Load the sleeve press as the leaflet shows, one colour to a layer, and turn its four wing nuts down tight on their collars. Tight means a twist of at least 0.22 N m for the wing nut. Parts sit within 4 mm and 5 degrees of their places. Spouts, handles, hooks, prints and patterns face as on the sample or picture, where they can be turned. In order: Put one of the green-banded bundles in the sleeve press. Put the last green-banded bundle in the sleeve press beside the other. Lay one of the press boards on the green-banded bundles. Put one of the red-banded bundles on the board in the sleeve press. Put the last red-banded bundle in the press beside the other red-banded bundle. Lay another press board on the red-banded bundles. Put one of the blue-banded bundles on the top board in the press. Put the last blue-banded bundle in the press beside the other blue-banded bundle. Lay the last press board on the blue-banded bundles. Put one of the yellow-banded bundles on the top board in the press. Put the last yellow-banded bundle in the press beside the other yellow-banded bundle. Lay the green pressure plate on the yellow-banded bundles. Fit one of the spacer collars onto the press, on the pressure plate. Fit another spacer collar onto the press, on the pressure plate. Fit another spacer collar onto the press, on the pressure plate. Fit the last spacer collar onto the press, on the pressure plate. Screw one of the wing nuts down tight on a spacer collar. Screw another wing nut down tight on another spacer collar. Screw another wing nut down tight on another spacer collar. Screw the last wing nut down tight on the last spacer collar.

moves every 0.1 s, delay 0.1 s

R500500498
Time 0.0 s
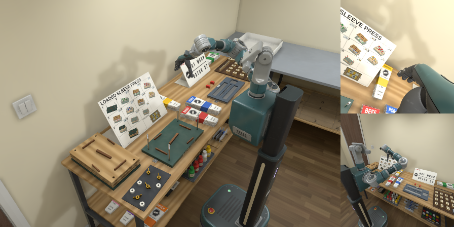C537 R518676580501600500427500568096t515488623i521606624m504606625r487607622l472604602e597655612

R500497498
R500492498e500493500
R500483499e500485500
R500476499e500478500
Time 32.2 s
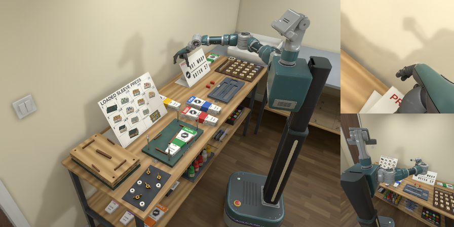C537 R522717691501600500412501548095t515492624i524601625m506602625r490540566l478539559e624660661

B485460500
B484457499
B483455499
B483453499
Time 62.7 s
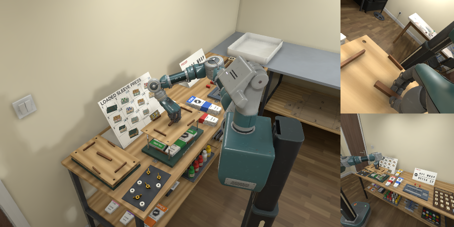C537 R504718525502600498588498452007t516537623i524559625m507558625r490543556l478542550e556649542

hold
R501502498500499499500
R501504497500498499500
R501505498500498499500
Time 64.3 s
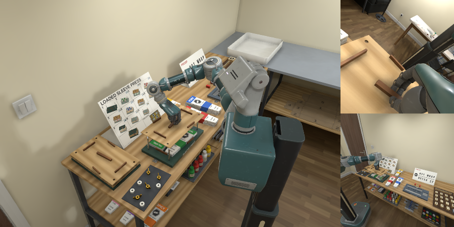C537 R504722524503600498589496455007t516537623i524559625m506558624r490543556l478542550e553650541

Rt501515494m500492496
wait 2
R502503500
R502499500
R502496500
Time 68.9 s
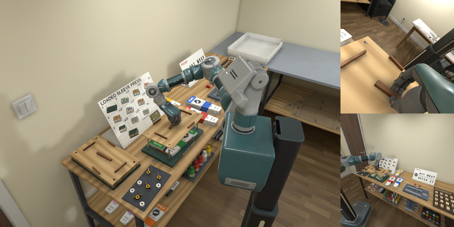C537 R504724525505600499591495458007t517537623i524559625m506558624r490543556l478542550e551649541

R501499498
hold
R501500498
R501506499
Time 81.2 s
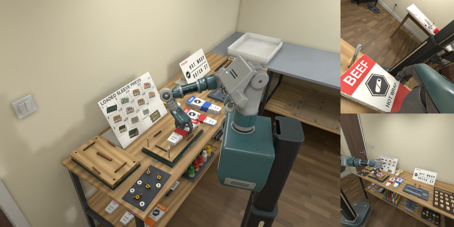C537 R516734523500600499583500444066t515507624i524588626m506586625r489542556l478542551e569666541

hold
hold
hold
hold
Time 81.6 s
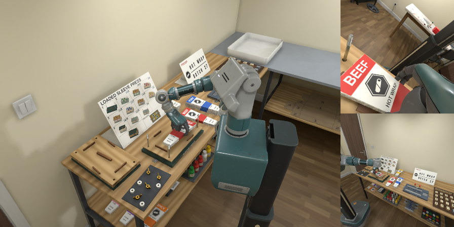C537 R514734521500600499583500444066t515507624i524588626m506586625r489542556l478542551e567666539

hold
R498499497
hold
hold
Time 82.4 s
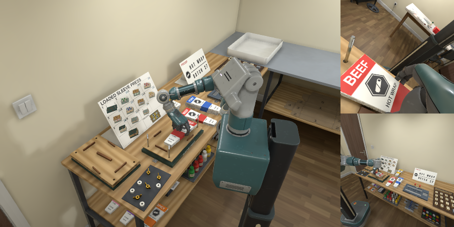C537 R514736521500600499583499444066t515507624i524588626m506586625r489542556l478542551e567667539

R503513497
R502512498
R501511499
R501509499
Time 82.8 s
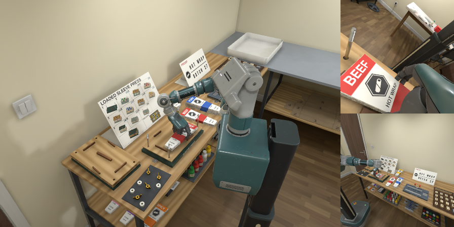C537 R514741520500600500583500444066t515507624i524588626m506586625r489542556l478542551e566668539

R501506499
R501503498
hold
hold
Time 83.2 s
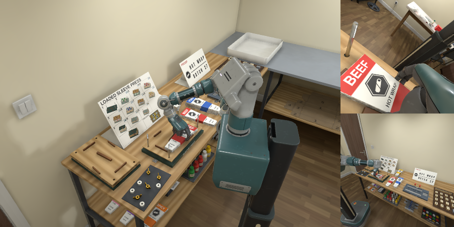C537 R515743520500600500583500444066t515507624i524588626m506586625r489542556l478542551e566669539

hold
R501500499t501512500i500494500m500494499
R501501499t500499500i500499500m500499500
Ri500501500m500501500
R501499499t500499500i500502500m500502500
R501491499501500500500t500499500i500503500m500503500
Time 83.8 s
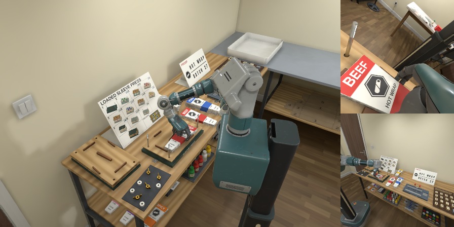C537 R515743520500600499583500444070t515504624i524589626m506588625r489542556l478542551e566669539

R503482500501501500500t500499500i500503500m500503500
R512471504500504500500t500493500i500508500m500508500r500498503l500499501
R523465509500507500500t500489500i500509500m500512500r500498506l501498505
R533463514500511500500i500507500l501499504
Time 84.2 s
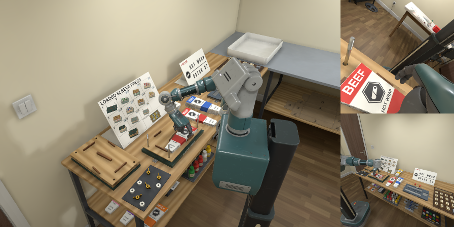C537 R519733522500600500580500440086t515496625i524598626m507597625r490540559l478540553e573663539

R539465517500513500500i500503500l500500504
R541465519500514500500i500501500r500500502l500499504
R540466519500515500500r500500502l501499504
R535470520500517500500
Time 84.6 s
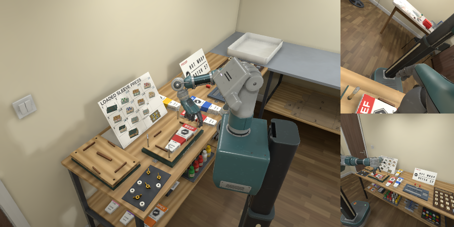C537 R535719530500600500567500426094t515492624i524601626m507601625r490540563l478539558e591651535

R527475520500519500500r500500502
R517481519500520499500r500500502e519492491
R509487517500519499500
R501493516500519500500
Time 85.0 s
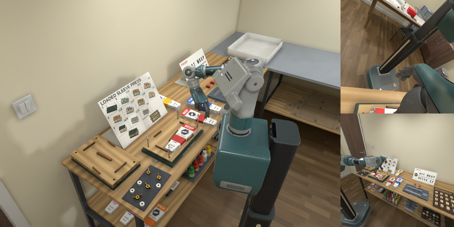C537 R543711538500600500544500410094t515492624i524601626m507602625r490540565l479539559e601647531

R496497515500520500500
R490500514500520500500
R487502513500519500500
R485505514500519500500
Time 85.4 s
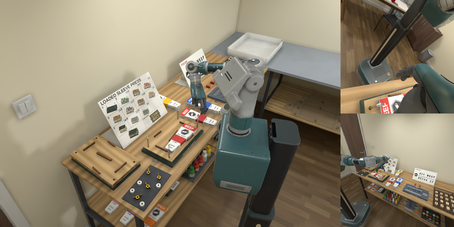C537 R540710545500600500518500402094t515492624i524601626m507602625r490540565l479539559e600647532

R486508515501520500500
R488512516501520500500
R491515518501519500500
R496520522500519500500
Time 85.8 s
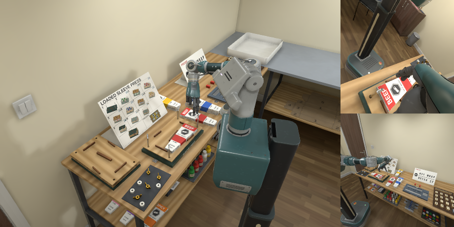C537 R534715552500600500490500401094t515492624i524601626m507602625r490540565l479539559e597648533

R501525526500519500500
R508532530500518501500
R514537532501516501500
R520540533501514500500
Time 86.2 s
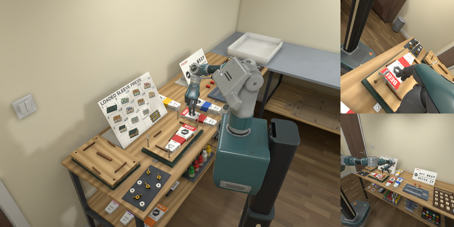C537 R537728564500600499465499406094t515492624i524601626m506602625r490540565l479539559e593651535

R521539531501512500500
R521537529501510500500
R518533524501508500500
R512526515501505500500
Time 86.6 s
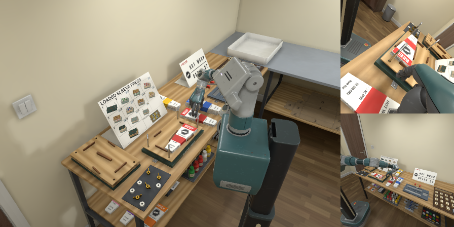C537 R545743577500600500451500413094t515492624i524601626m506602625r490540565l479539559e586657537

R506518506
R502509501
hold
hold
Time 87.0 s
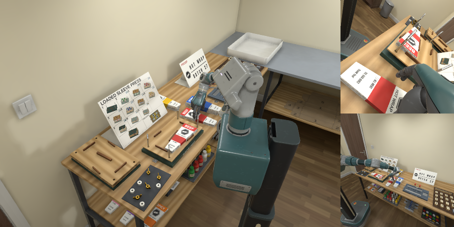C537 R546748579500600500450500414094t515492624i524601626m506602625r490540565l479539559e582660538

hold
R500499498
hold
R500499497
R500499497
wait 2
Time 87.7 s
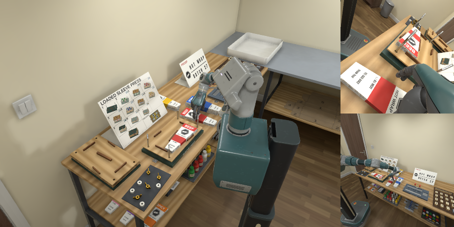C537 R546748579500600501450500414094t515492624i524601626m506602625r490540565l479539559e583660538

R497503500500502500500t500505500i500495500m500495500
R495507500500503500500
R495511500t500504500m500495500
R498511499m500498500
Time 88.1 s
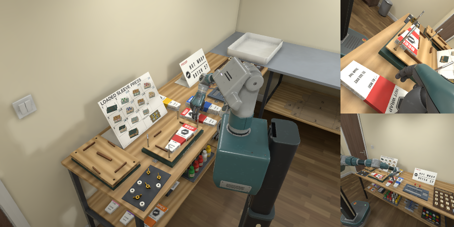C537 R545751580500600500447500415084t515497625i524596626m506597625r490540565l479539559e580662538

R499510499t500509501i500496500m500495500r500500499l500500499
R500508498t500502500i500499500m500498500r500500501l500500501
Rt500509501i500496501m500495500r500500499l500500499
Rt500497499i500501500m500502500r500500501l500500501
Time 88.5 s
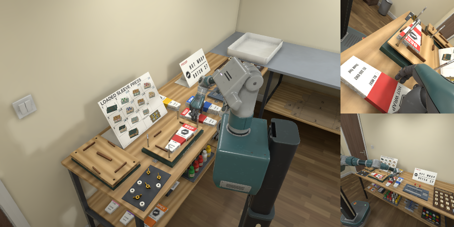C537 R544755580500600500447500415076t515503625i524594626m506593625r490540565l479539559e578664538

Rt500496499
Rm500503500
Rt500502500i500499500m500496500
R500500498t500509500i500493500m500490500
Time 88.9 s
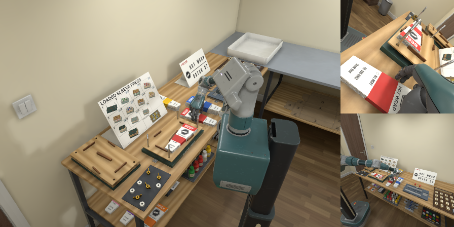C537 R544755580500600500448500415079t515500624i524594626m506594625r490540566l478539560e578664538

Rt500512500i500489500m500488500
R501500498t500511500i500490500m500488500
Rt500501500i500500499m500499500
Rt500510500i500499500m500497499r500500499l501500499
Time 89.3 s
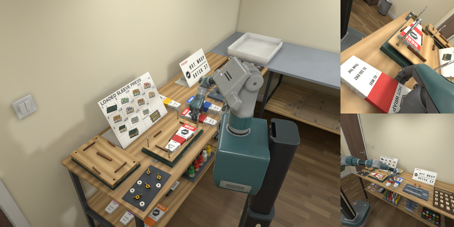C537 R544755580500600500448500415068t515504624i524586625m507587626r490540566l478539560e578664538

Rt501520499i499495500m500493498r500500497l501500497
Rt501526498i499490500m500488498
R500498498r500500497l501500497
R500490498t501525497i499488499m499485498r500500497l501500497
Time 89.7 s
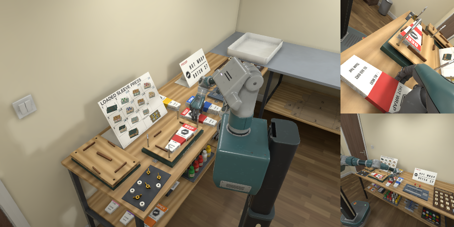C537 R544755580500600500448500415066t516507624i524587625m507588625r490540563l479539557e578664538

R500479499
R501464499i499488500r500500497l500500498
R501453498m500486498l500500498
R500445496r500501497l500501498
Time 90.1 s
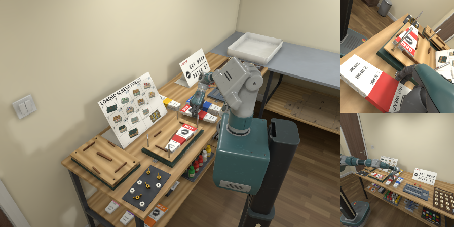C537 R544743580500600501448501415066t516506624i523587625m506588625r490540559l479539554e585658537

R499443494500499500500e521485495
R497443489500496500500e520490494
R494446483500493500500r500501499l500501499
R489455473499488500500
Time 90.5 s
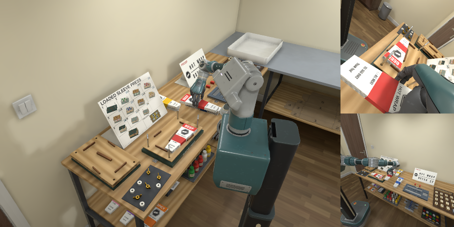C537 R543720576500600501452501412066t516506624i523587626m506588625r490541558l479540552e595651534

R485466465499484500500
R481479462500481500500t500525497r500501499l500501499
R478489465500480500500
R475498471499480500500
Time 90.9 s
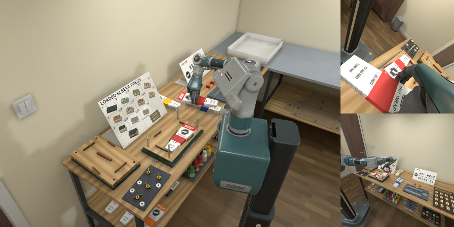C537 R536710562500600501475501403066t515506624i523587626m506588625r490542556l478542551e597649533

R473503476499480500500r499501499
R471506479500480500500
R470507481500481500500
R468509484499481500500
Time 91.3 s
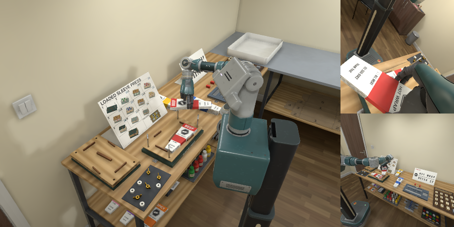C537 R524713553500600500503500400066t515506624i523587626m506588625r490543556l478542551e587654537

R468510486499480500500
R468511486500480501500
R470511485501480501500
R471510484501481500500
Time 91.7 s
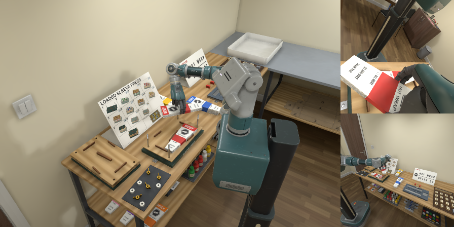C537 R511718548500600500531500405066t515506624i523587626m506588625r489543556l478542551e573661539

R473508482500481500500
R475506480500480500500
R478505478500480500500
R482504474500480500500
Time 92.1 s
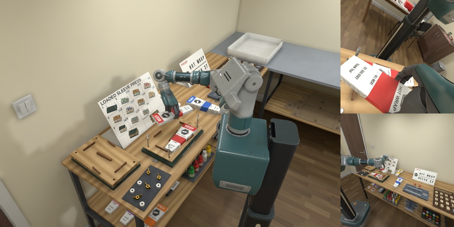C537 R500721541500600500556500417066t515506624i523587626m506588625r489543556l478542551e560667539

R486505472500481500500
R489511474500481500500e483506497
R492521479500483501500e484507497
R495529487500486501500e487509497
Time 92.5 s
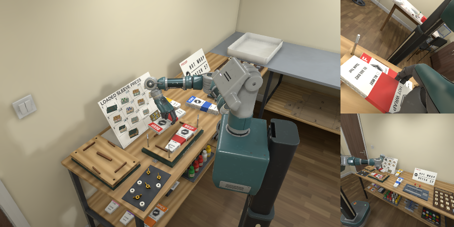C537 R495726531500600500576500435066t515506624i523587626m506588625r489543556l478542551e552670538

R499532494500490500500
R500526498500493500500
R501518498500496500500
R501509498
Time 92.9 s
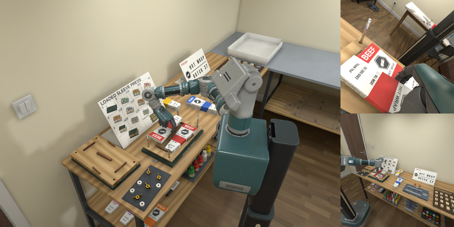C537 R495737529500600500583500444066t515506624i523587626m506588625r489543556l478542551e549673537

hold
hold
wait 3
R501498500
hold
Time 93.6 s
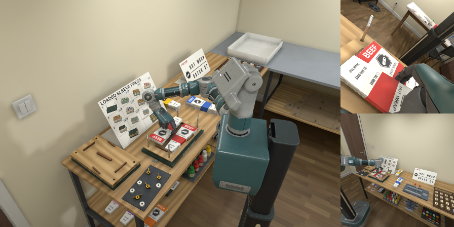C537 R495738529500600500583500444066t515506624i523587626m506588625r489543556l478542551e549674537

hold
hold
R501503499500499500500
R501508499501499499500
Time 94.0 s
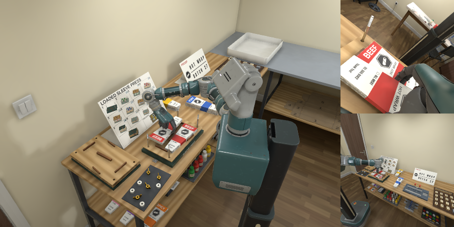C537 R495738530500600500583500445066t515506624i523587626m506588625r489543556l478542551e549674537

R501510499501499499500
R501508499
R501506499
R501505498
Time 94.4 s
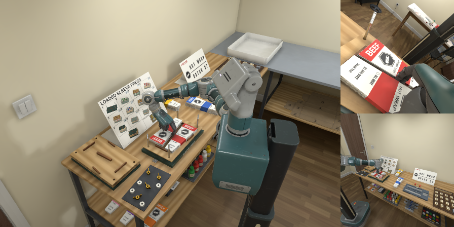C537 R495742530501600500584499445066t515506624i523587626m506588625r489543556l478542551e548675536

R500503498
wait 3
R501499499
R501500499t500513500i500494500m500493500
Rt500501500i500500501m500499500
R501501499t500499500i500501500m500501500
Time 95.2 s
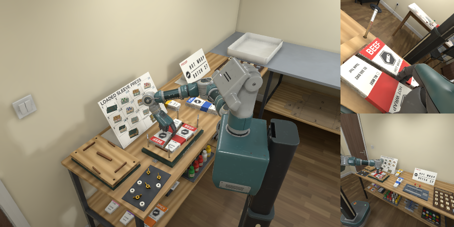C537 R495743530501600500584499445067t515506624i523587626m506588625r489543556l478542551e548676536

Rt500499500i500502500m500502500
R501497499t500499500i500502500m500503500
R500492499t500498500i500503500m500503500
R500488499t500496500i500503500m500504500r500500503l501498502
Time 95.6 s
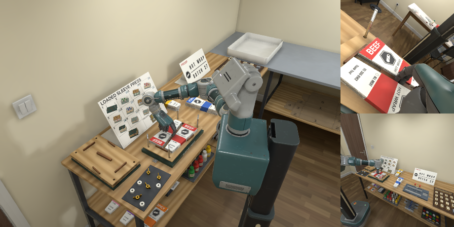C537 R495743530501600500584499445072t515503624i524589626m506591625r489543556l478542551e548675536

R500487499t500497500m500501500r500499504l500499503
R501490499t500499500r500498507l501498506
Rl500500504
Rt500501500r500501503l500500502
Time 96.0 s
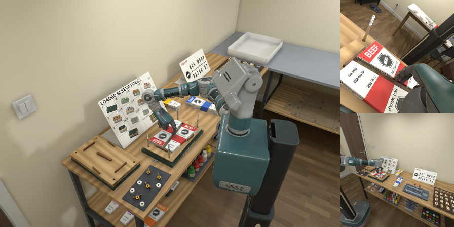C537 R495739530501600500584499445077t515500624i524592626m506592625r490541562l478540556e549674536

Rr500500502l500500502
Rr500500502
R498496497500501500500t500506500i500497499m500494500r500499503l501499502
R493489495500504500500t500512500i500491499m500489500
R486480491500509500500t500513500i500489499m500488500
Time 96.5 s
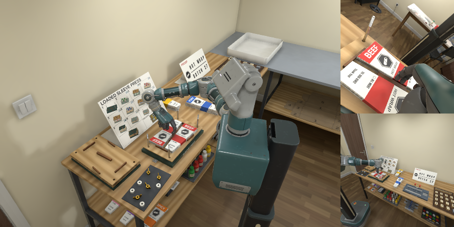C537 R494738530501600500583499444070t515504624i524589625m506589625r490541566l478539559e548674536

R479475486500513500500t500512500i500487500m500488500
R473471483500517500500t500510500i500488500m500489500
R471469482500519500500t500501500i500499500m500499500r500500499
R469468481500519501500t501509499i500497500m500496499r500500498l500500499
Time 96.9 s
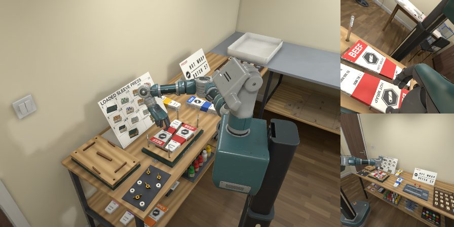C537 R485728524501600500570499429040t515519624i524574625m506574625r490540566l479539559e542673535

R469470481500519501500t500502500i500497500m500497500r501500500l500500501
R467473480500519500500t500499500i500499500m500499500r500500501l500500501
R465477480500520500500t500506499i500496500m500496500r500500499l501500500
R463481480500520501500t500501500i500499500m500499500r499500500l501500500
